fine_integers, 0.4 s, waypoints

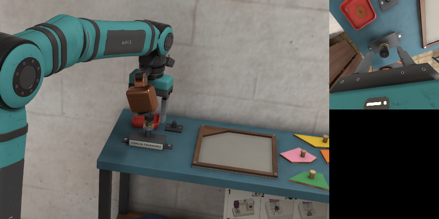R 540 -391 93, 0 -1 -100, -51 -86 1, 70. Camera -778 -137 787, 87 -20 -45, -18 -98 7
53994,-39079,9347,30261,-8218,15,7038

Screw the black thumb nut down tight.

53962,-39122,14282,30271,-8222,18,7038
